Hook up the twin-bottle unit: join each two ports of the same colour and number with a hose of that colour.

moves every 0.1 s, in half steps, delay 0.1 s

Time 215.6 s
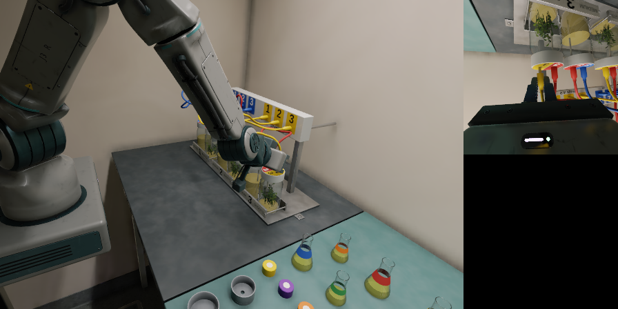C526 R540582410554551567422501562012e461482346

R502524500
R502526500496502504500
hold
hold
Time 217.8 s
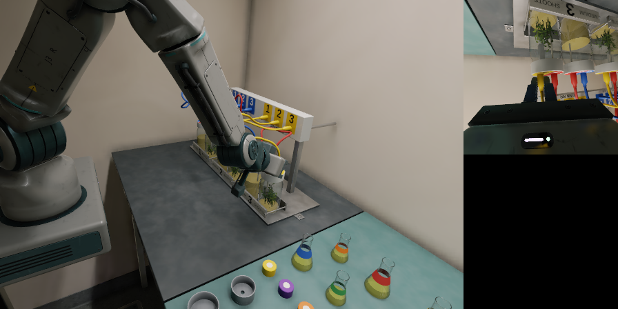C526 R539585410554551567422501562012e463483347

hold
R500496500500500500510
R500500502500500500509e499502494
R498502500
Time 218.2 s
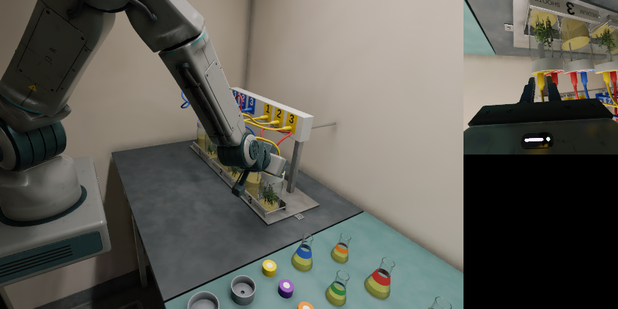C526 R539585410553551567422501562021e463483347

hold
hold
hold
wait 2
R489496487
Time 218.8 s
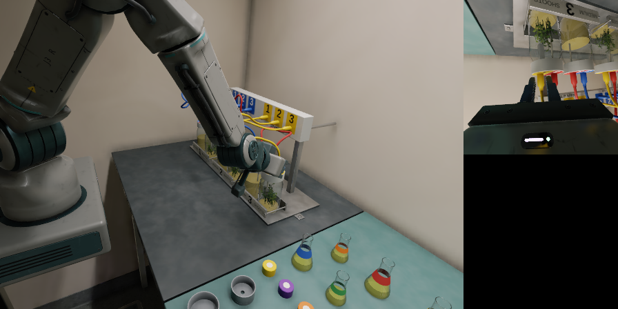C526 R539585410554551567422500562021e463484346

R475490472
R464478455
R457466448
R448454438e430454486
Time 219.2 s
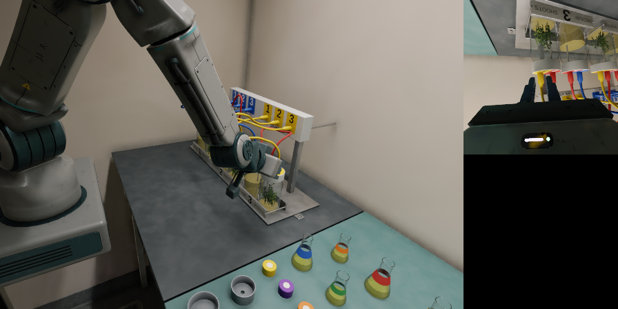C526 R534582403554551567422501562021e455479344

R438448435e419450493
R428446436e410448506
R425446443
R421446447
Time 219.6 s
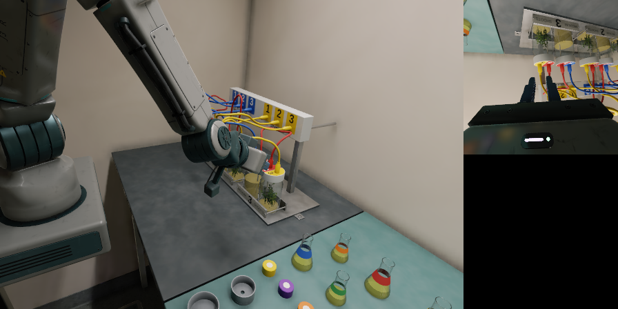C526 R521572390554551567422501562021e438468345

R421446447
R419446447
R419446447
R421448449
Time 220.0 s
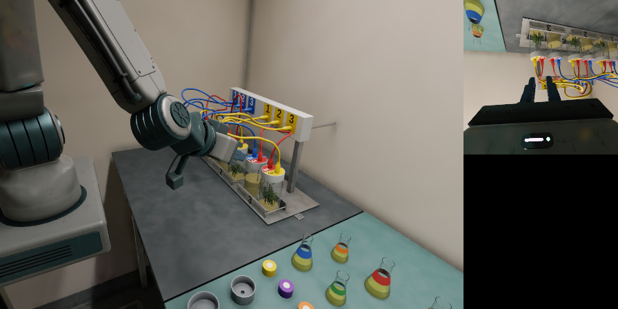C526 R507562381554551567422501562021e423462353

R425450451
R434456456
R444462463
R459472472
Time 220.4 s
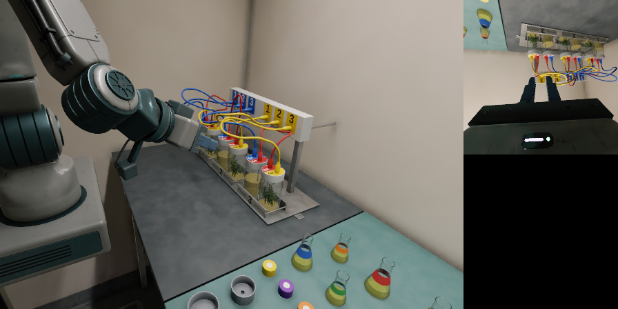C526 R491552371554552567422501562021e409458364

R472480480
R487490489
R496496496
hold
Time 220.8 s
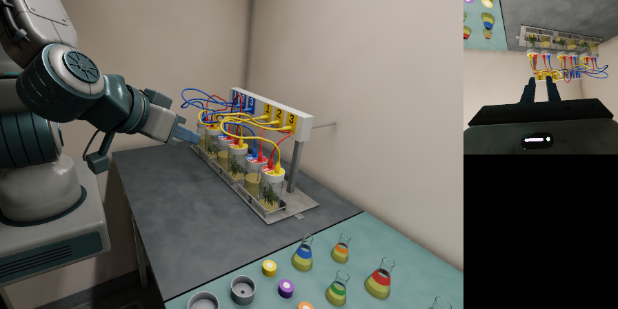C526 R485548366553552567422500562021e405458369

hold
R500500500500500500540
R500500500500500500540
R500500500500500500540
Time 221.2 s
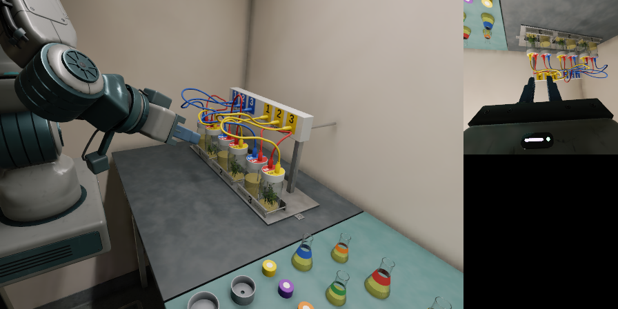C526 R485548366553552567422500562039e405458369

R500500500500500500526
hold
hold
hold
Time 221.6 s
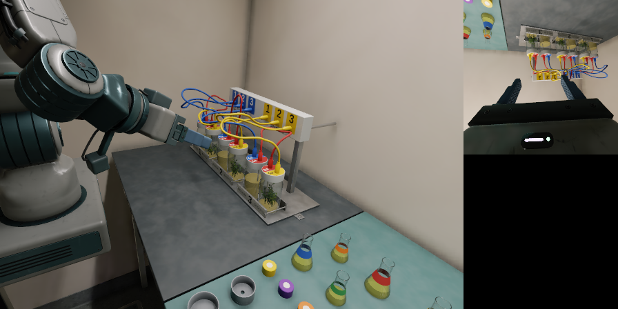C526 R485548366553552567422500562080e405458369

hold
hold
hold
hold
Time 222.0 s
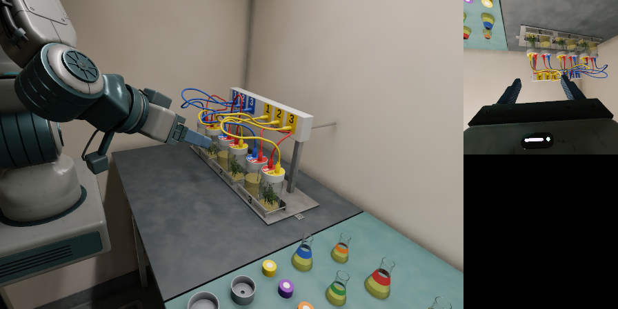C526 R485548366553552567422500562080e405458369

hold
